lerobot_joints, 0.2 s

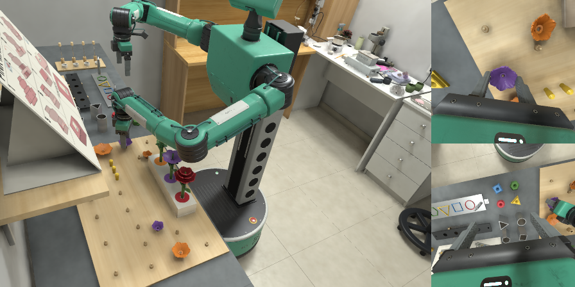R joints 95 57 -80 118 -81 102 -117, 496 -265 267, 0 0 -100, 2 100 0, 110. L joints 76 12 -89 88 76 -88 45, 565 -39 46, 0 1 -100, 51 86 1, 52. Torso joints 614. Base. Camera 880 1002 922, -47 -63 -62, -86 50 15
{"right_j1.pos": 95.3, "right_j2.pos": 56.9, "right_j3.pos": -79.6, "right_j4.pos": 117.7, "right_j5.pos": -80.6, "right_j6.pos": 101.5, "right_j7.pos": -117.1, "right_grip.pos": 100, "left_j1.pos": 75.5, "left_j2.pos": 12.1, "left_j3.pos": -88.6, "left_j4.pos": 87.9, "left_j5.pos": 75.6, "left_j6.pos": -88.2, "left_j7.pos": 45.5, "left_grip.pos": 47, "t1.pos": 613.7, "forward.pos": 0.0, "left.pos": 0.0, "turn_left.pos": 0.0}

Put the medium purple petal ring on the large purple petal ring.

{"right_j1.pos": 95.3, "right_j2.pos": 56.9, "right_j3.pos": -79.6, "right_j4.pos": 117.7, "right_j5.pos": -80.6, "right_j6.pos": 101.5, "right_j7.pos": -117.1, "right_grip.pos": 100, "left_j1.pos": 75.7, "left_j2.pos": 12.0, "left_j3.pos": -88.4, "left_j4.pos": 88.0, "left_j5.pos": 75.8, "left_j6.pos": -88.4, "left_j7.pos": 45.5, "left_grip.pos": 47, "t1.pos": 613.7, "forward.pos": -0.1, "left.pos": 0.0, "turn_left.pos": 0.0}
